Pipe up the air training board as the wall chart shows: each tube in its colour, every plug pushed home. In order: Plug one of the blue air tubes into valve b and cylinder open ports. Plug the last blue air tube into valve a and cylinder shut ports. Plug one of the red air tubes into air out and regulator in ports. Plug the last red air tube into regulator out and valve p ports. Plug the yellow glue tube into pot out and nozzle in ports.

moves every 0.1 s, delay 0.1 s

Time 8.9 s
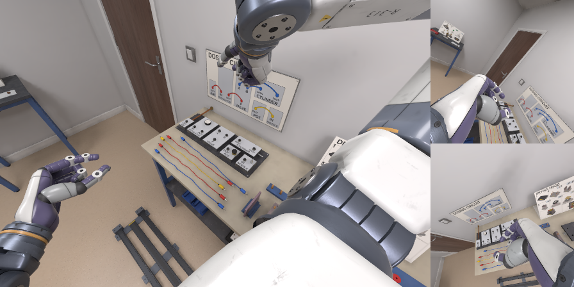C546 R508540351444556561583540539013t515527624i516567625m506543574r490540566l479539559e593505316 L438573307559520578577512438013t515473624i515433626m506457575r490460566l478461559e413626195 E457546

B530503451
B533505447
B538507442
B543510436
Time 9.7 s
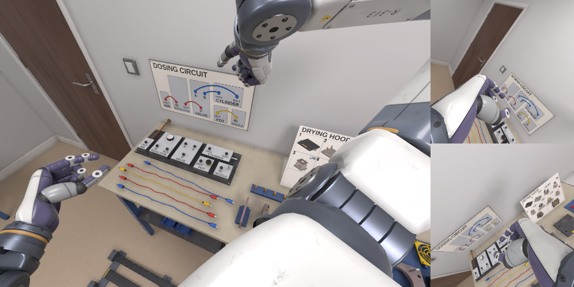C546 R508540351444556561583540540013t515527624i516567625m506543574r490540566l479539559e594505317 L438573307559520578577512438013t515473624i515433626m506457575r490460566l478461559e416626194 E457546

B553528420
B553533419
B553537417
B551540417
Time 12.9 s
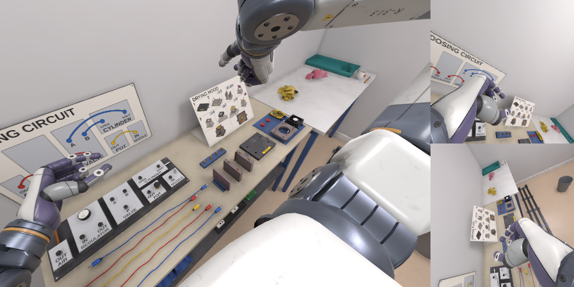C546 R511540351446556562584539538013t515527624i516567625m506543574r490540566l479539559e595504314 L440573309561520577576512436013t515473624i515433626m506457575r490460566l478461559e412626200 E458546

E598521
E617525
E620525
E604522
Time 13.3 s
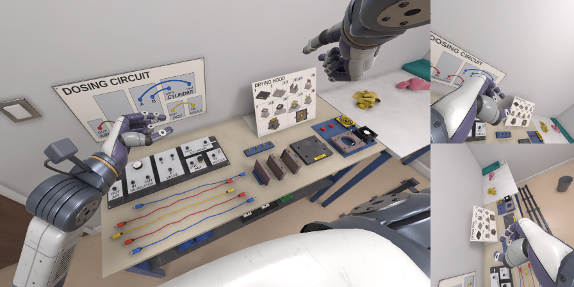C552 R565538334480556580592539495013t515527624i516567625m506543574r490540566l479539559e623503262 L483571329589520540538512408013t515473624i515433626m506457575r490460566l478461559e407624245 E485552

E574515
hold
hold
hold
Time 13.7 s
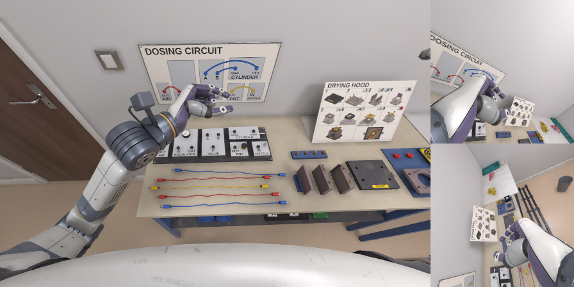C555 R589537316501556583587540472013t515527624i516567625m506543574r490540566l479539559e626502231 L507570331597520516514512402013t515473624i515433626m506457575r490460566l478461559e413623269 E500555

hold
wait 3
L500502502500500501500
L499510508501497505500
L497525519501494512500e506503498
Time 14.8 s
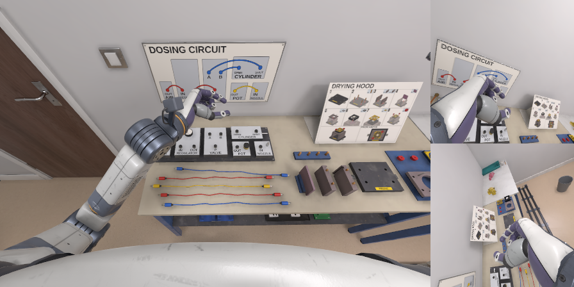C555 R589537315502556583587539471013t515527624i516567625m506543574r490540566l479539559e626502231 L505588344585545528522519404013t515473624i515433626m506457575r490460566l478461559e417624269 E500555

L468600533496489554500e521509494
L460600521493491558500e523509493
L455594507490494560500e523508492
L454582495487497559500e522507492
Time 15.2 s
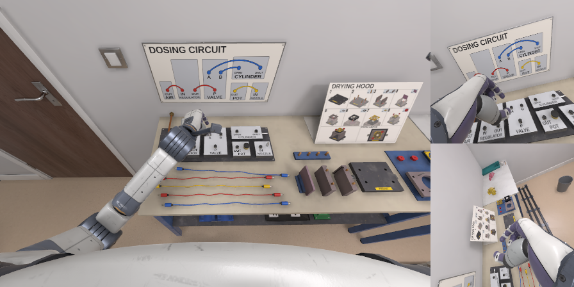C555 R589537315502556583587539471013t515527624i516567625m506543574r490540566l479539559e626502230 L490630357527590534518530406013t515473624i515433626m506457575r490460566l478461560e424628266 E500555

L457568486485499556500e522507493
L462551481484501551500e520506494
L468536480485501544500e518504494
L476523482487501535500e514503495
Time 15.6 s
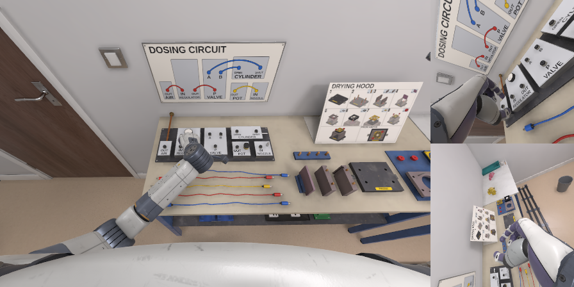C555 R589537315502556583587539471013t515527624i516567625m506543574r490540566l479539559e626502231 L469659352452587515499516401013t515473624i515433626m506457575r490460566l478461560e433631263 E500555

L484514486490501525500e510502497
L491507492494500514500e506501498
L497502496498500506500
hold
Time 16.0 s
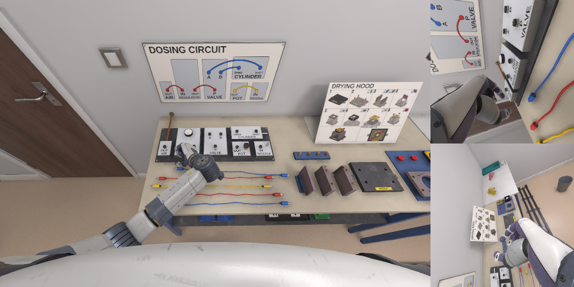C555 R589537315502556583587540471013t515527624i516567625m506543574r490540566l479539559e626502231 L460665346423563504495500400013t515473624i515433626m506457575r490460566l478461560e437632261 E500555

L500500500
hold
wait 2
R499502501500500502500
R499505504500499504500
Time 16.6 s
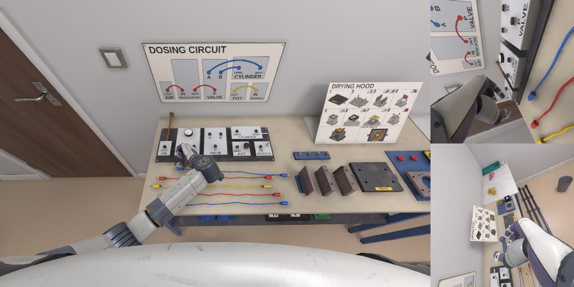C555 R589537315502556583587540472013t515527624i516567625m506543574r490540566l479539559e626502231 L460665346422563504495500400013t515473624i515433626m506457575r490460566l478461560e437632261 E500555

R498508507499498507500
R497512509499498510500
R495515511499498513500e509514505
R493518513499498517500e511518505
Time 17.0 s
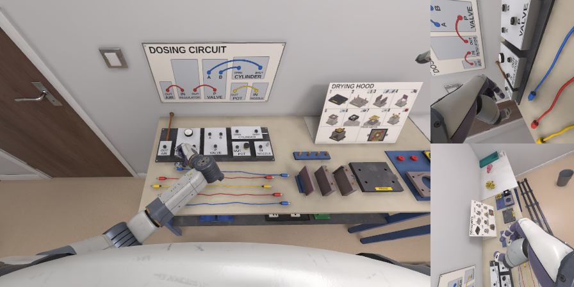C555 R587541318493557582583550473013t515527624i516567625m506543574r490540566l479539559e630507233 L460665346422563504495500400013t515473624i515433626m506457575r490460566l478461560e437632261 E500555

R491520515499497520500e513522507
R490522517499497522500e515528509
R488524519500497525500e514532510
R486525521500498527500e515536510
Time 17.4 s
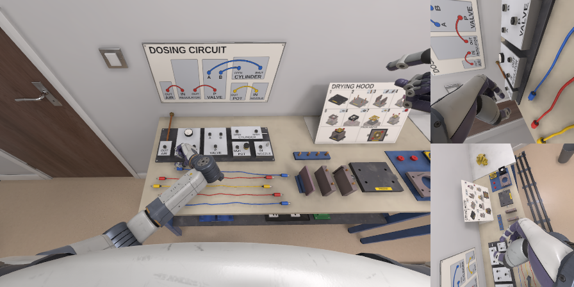C555 R583549324476554581568568475013t515527624i516567625m506543574r490540566l479539559e634514236 L460665346422563504495500400013t515473624i515433626m506457575r490460566l478461560e437632261 E500555

R485526522500499530500e514541511
R484527523499500533500e513547511
R482526524499501535500e511550511
R483526525499503536500e508553510
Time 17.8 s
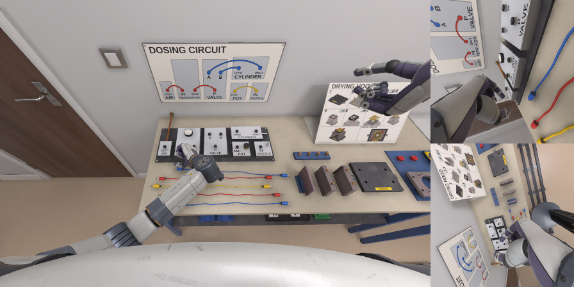C555 R575560334452536580528593475013t515527624i516567625m506543574r490540566l479539559e640535241 L460665346422563504494500400013t515473624i515433626m506457575r490460566l478461560e437632261 E500555

R484527526499505537500
R484529527499507539500e500560509
R486530528499509539500e497563506
R487533528498511540500e492565505
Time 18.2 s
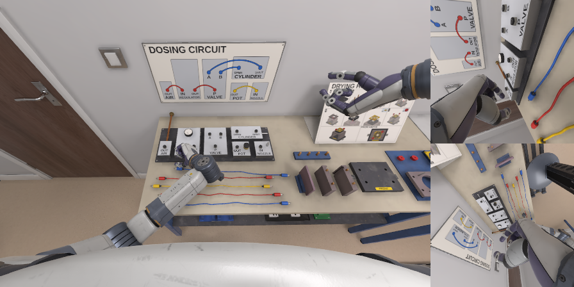C555 R569569344446513583481594473013t515527624i516567625m506543574r490540566l479539559e642552244 L460665346422563504495500400013t515473624i515433626m506457575r490460566l478461560e437632261 E500555

R489538527496513540500e487565502
R491542525495515539500e481563500
R491548523493518538500e476562497
R490554520492519537500e472560495
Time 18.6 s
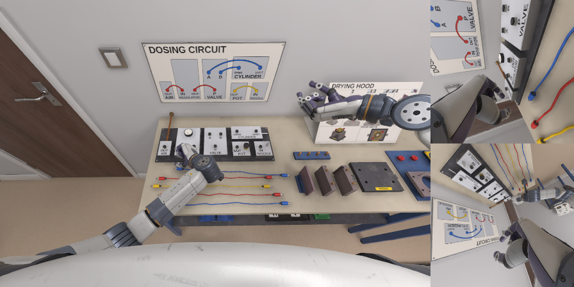C555 R565586357466489593424561479013t515527624i516567625m506543574r490540566l479539559e634585245 L460665346422563504495500400013t515473624i515433626m506457575r490460566l478461560e437631261 E500555

R489558515491520535500
R487563511490521533500
R485563507490523529500
R485560504492524524500
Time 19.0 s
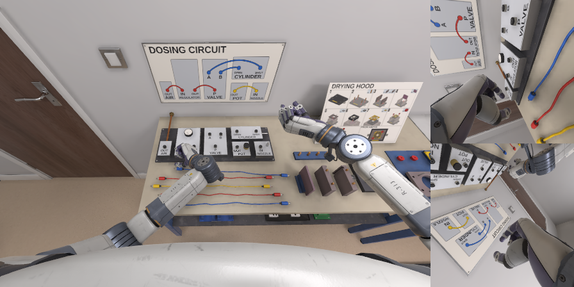C555 R562608363495492600402520497013t515527624i516567625m506543574r490540566l479539559e622604242 L460665346422563504494500400013t515473624i515433626m506457575r490460566l478461560e437632261 E500555

R486555501494526520500e453542489
R489549498495528517500e450538490
R498539498495529515500e456528494
R508532498494530515500e461522497
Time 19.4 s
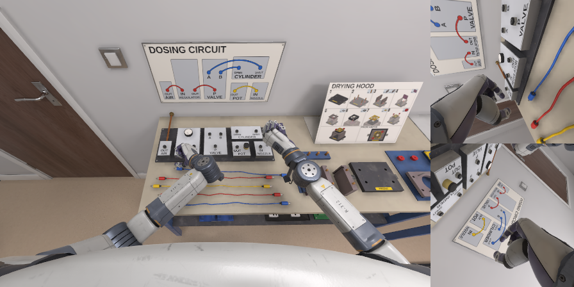C555 R558631364532505595406491532013t515527624i516567625m506543574r490540566l479539559e603621238 L460665346422563504495500400013t515473624i515433626m506457575r490460566l478461560e437632261 E500555

R516527497493530515500e467517500
R521527495492530516500e471513503
R521526492491528515500e474510504
R519527488490527514500e475509504
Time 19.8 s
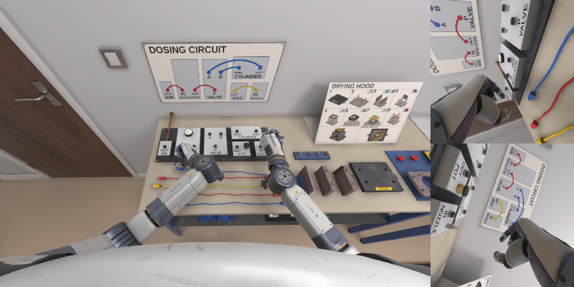C555 R565644362565525572432477570013t515527624i516567625m506543574r490540566l479539559e589629238 L460665346422563504495500400013t515473624i515433626m506457575r490460566l478461560e437632261 E500555

R514527484490525512500e478507504
R512527481489523511500e481506504
R510526480489521510500e484505504
R509524480490519509500e488503504
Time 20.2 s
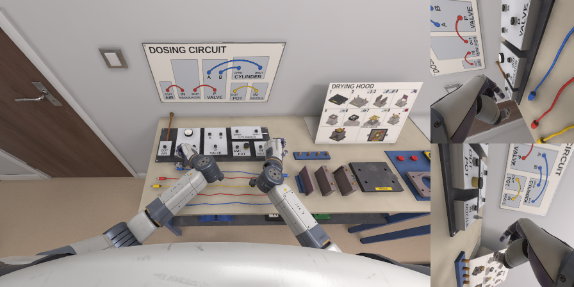C555 R572657354579547539466480592013t515527624i516567625m506543574r490540566l479539559e580632239 L460665346422563504495500400013t515473624i515433626m506457575r490460566l478461560e437632261 E500555

R508521480490517508500e491502504
R508518481491515507500e494501503
R507516483492512505500e496501503
R506513485493510504500e497500502
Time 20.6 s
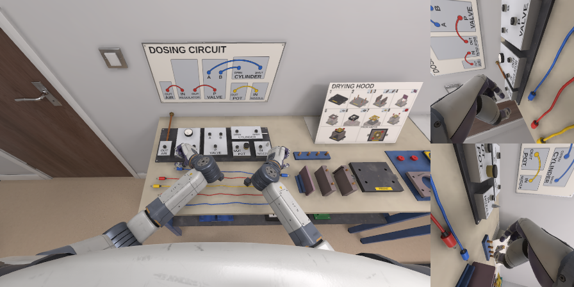C555 R575666344579560512492491599013t515527624i516567625m506543574r490540566l479539559e576633240 L460665346422563504495500400013t515473624i515433626m506457575r490460566l478461560e437632261 E500555

R504510488494508503500e498500502
R503507491496506502500e499500502
R502504495498503502500
R501501498499501501500
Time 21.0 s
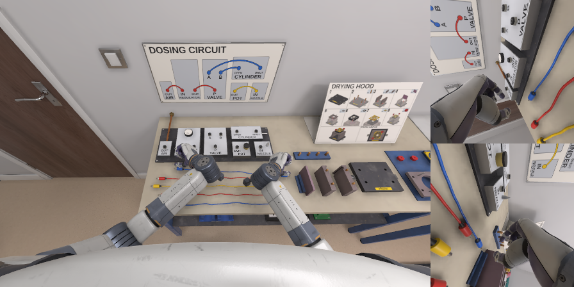C555 R577671338577564498504499600013t515527624i516567625m506543574r490540566l479539559e575633241 L460665346422563504495500400013t515473624i515433626m506457575r490460566l478461560e437632261 E500555

L500500500
hold
hold
R500506500500501500500 L500510500
R500513500 L500520499
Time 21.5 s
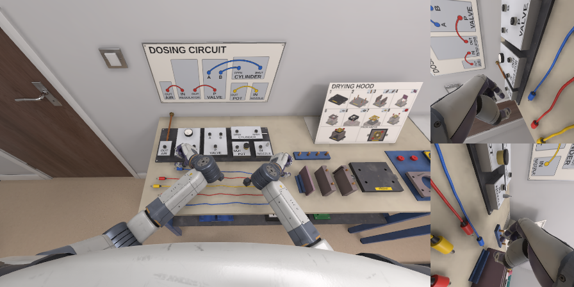C555 R578672338576564496505500600013t515527624i516567625m506543574r490540566l479539559e575633241 L460666346422563504495500400013t515473624i515433626m506457575r490460566l478461560e437632261 E500555

R500518500500501500500 L500530499500501500500
R500520500500501500500 L500534499
R500521500 L500533499
R499519501 L500527499
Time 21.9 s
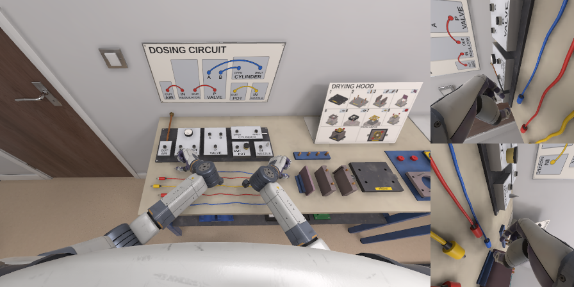C555 R578679338576564495507500600013t515527624i516567625m506543574r490540566l479539559e573633242 L460678346422563505494500400013t515473624i515433626m506457575r490460566l478461560e439632260 E500555

R499516500 L500519500
R500512500 L500512500
hold
R500502500 L500502500
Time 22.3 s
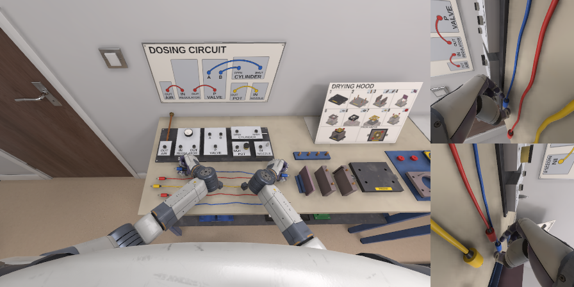C555 R577685338576564495507500600013t515527624i516567625m506543574r490540566l479539559e572634242 L460685345422563505494500400013t515473624i515433626m506457575r490460566l478461560e441632260 E500555

hold
hold
Rt501505500i500497500 Lt500495500i500505500
hold
Rt501505500i500496500 Lt501495500i501506500
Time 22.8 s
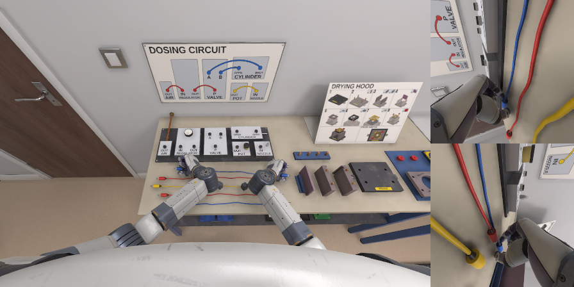C555 R577686338576564495506500600010t515530625i515566625m506543574r490540566l479539559e572634243 L460686346422563505494500400009t514470624i515436626m506457575r490460566l478461560e441632260 E500555

Rt500505500i500496500 Lt501496500i501507500
Rt500505500i500495500 Lt500496500i501507500
Rt500505500i500495500 Lt500496500i501508499
Rt501505500i501494500 Lt500499499i501505498
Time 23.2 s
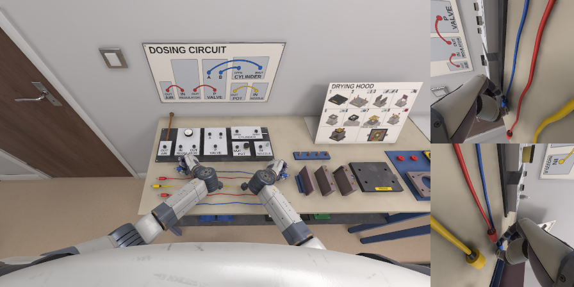C555 R577685338576564495506500600003t514535625i515563626m506543574r490540566l479539559e572634243 L460685346422563505494500400003t515467625i515440627m506457575r490460566l478461560e441632261 E500555

Rt501502499i501497499 Lt501494498i502509497m500500498r500500499l500500499
R501501500500501500500t501506498i501493498m500500499r500501499l500500499 Lt501489497i502512496m500500497r500500497l501500497
Rt501510496i502489496m500500497r500500497l500500497 Lt501488496i502512496m500500497
Rt501512496i502488496 Li502513496m500500497r500500497l501499497
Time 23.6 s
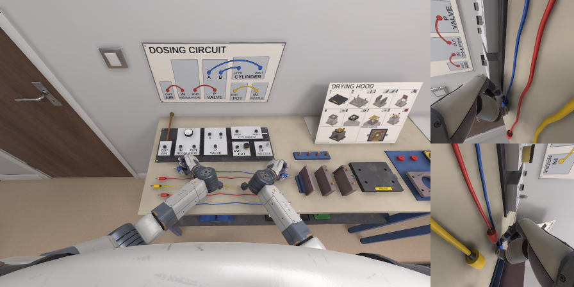C555 R577685338576564495507500600002t515536624i515561626m506544573r490540565l479539558e572634243 L460685346422563505494500400002t515466624i516441626m506456572r490460563l479461557e441632261 E500555

Ri502487496m500500497r500500497l501500497 Lm500500497r500500497
Ri502488496m500500497r500500497 Lm500500497r500500497l500500498
Rm500500497r500500497l501501498 Lm500500497r500500497l500500498
Rm500500497r500500497l500500498
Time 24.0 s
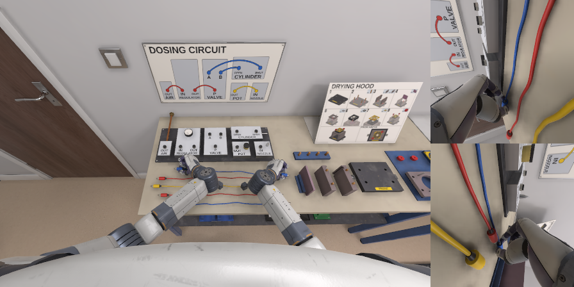C555 R577685338576564495507500600001t515536624i515561625m506544569r490540561l479539555e572634243 L460685346422563505494500400002t515466624i516442626m506456568r490460560l479460554e441632260 E500555

Lt502489497m500500497r500499497l500499498
R500499500m500500497r500501497l500500498 L500499499
R500495500 L500495499499500499500m500500497l500499498
R500488501500500502500t501510497i502490497m500500497l500501499 L500489501500500498500t501490497i502510496m500500497r499499499
R499482502501501505500t501506498i501493498m500501498r499501499l500501499 L500482502501499495500t501493499i501506498m500499498
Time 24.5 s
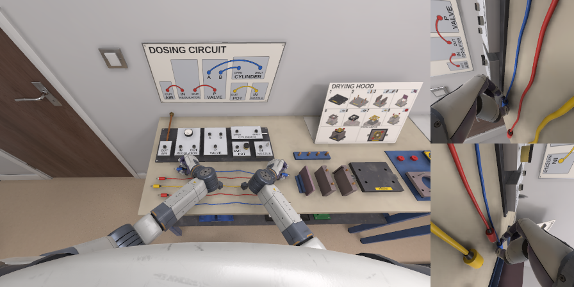C555 R577684338576564494507500600001t515536624i516561625m506544565r491541558l479540552e572634242 L460684345423564505494500400003t515467624i516442626m506456565r491459557l478459552e440632260 E500555

R499477504503501508500t500505499i500495499m500501500r499502500l500501500 L501477502502497491500t501494499i501505499m500499500r499498500l500500501
R498474506504502512500l500501501 L502474503502496487500m500500502r500499501
R497473509504503516500m500500502r500500501 L502474505502496484500i501507498r500500502l501501502e492500498
R496474512503504518500i501494498r500500501l500500501 L503474507503495482500m500501502e490499501
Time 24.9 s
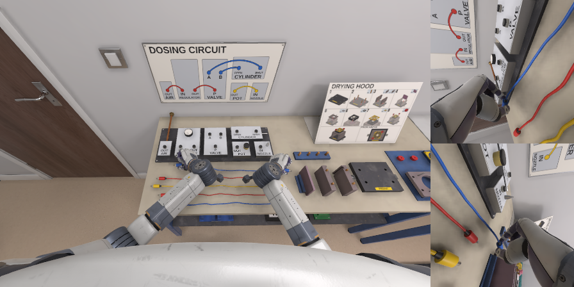C555 R576675340566575496510497599003t515536625i515562626m506545565r490542558l478541553e573633241 L461675346433574504498503400003t515467624i516441626m507456565r490458557l478459552e438632258 E500555

R496476516503504518500 L503476509502495482500e487497509
R495477521502504519500 L504477512501495481500e484493517
R494479525501504519500e504496526 L505478514500494481500e482490523
R493480528501505519500e510493533 L506480516499494481500e486490523
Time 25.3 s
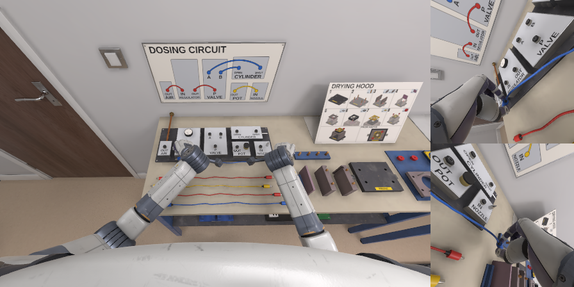C555 R573666347543590495516497599002t514535625i515561625m506545566r490542559l478541553e573633245 L463665350455589502506505400003t515467625i516441626m507456566r490458559l479459553e432631262 E500555

R494482530500505518500e504493534 L507482517498494481500t501493498e495493519
R492484532499505519500t501506498m500499501r500500501e497493536 L507484519497493481500t501494498e497492519
R491486533499506519500l501500501e501489538 L508486520497493481500e499491520
R490487534498506518500m500500501e501488537 L508488521497493482500e502492519
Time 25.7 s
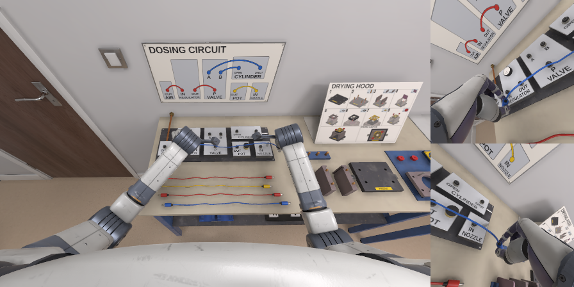C555 R569659360517598493524503597002t515536624i515561625m506544566r490542559l478541553e574631260 L467658358481598496517499401003t516467624i516441626m507456566r490458559l479459553e429627270 E500555

R489489533498506518500i501493498e499486536 L510490521496492482500i501506498e500490520
R487491531498507518500t501507498i501492498m500500499r500500499l500500499e500485533 L512491520496492482500e496487522
R486493528498507517500t501508498i501491498m500500498r500500498e501485530 L513493519496491482500e498488520
R484494526498508517500t501510497i501490497m500501498r500501497l500501498e500485527 L515494517496491483500t501492498i501508498e500490518
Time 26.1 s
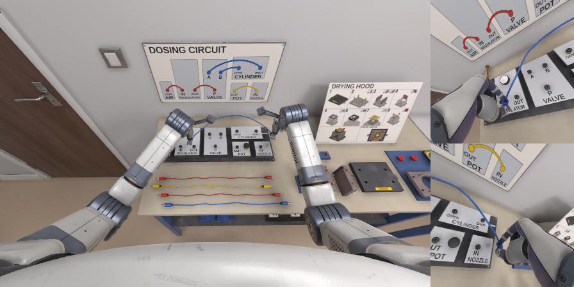C555 R563654373490599489531514594002t515536624i515561625m507544566r490542559l479541553e574625275 L473654366508599490526488404003t516467624i516441626m507456566r490458559l479459553e428623279 E500555

R480495524498509517500t501509497i501491497m500501498e498487524 L519495517496490483500t500494498i500507498m500499499e501489518
R477496520498509517500t501510497m500501498e497489518 L522497516497490483500t501492498i501508497l500500499e500488517
R472498515499508517500t501509498l500500499e496493512 L527499515498490483500t501494499i501506498e502490514
R467500511501509517500t501507498i501493498e497497506 L532500514500490483500t501493498i501507498e511495510
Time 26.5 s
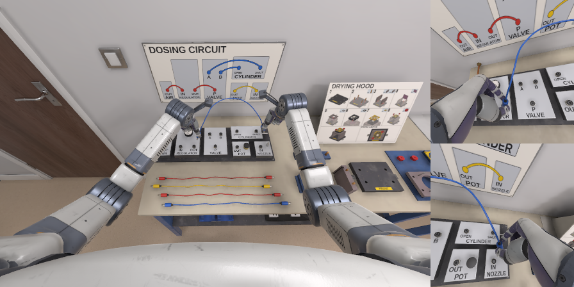C555 R551652383462592489538527589002t515536624i515561625m507545563r490543557l478542552e573618286 L484653374537592488536474410003t516467624i516441626m507455565r490458559l478459553e429617288 E500555

R464503509504508515500t501505499i501495499m500499501l500500501e499500500 L536501515503490485500t501492498i501508498r500499499e521501504
R463504510508507513500t501506498m500499502r500499501l501499502e500502497 L538504518506492487500t500491497i501510497m500500499l500499499
R465508511511505510500t501507498i501493498e502504494 L535507520510494490500t501490497i502511496m500500498r500499498
R470512512515504507500t501508497i501491497e502506491 L529511522515496494500t501489497i502512496l500499499
